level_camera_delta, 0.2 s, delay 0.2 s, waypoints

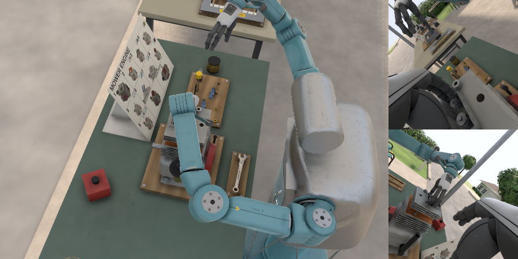R 179 1043 1135, -20 94 -28, -56 -34 -75, 96, tips 15 -12 123, 21 106 124, 4 106 125. L 82 1132 858, -1 100 0, -19 0 -98, 65, tips 15 -7 125, 20 -87 125, 3 -88 125. Base. Camera 2169, 7 81 58, 100 -9 0

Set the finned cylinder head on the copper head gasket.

R501500500t500500500 L501522500500500500485t505442479i500541490m501522495 B500500500
